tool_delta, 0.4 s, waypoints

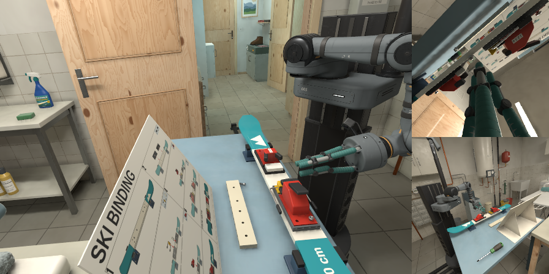R 247 381 540, -98 19 -5, 6 7 -100, 20. Base. Camera 471, -3 45 89, 100 7 0

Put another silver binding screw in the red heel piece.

R537502511500480507500 B500499500
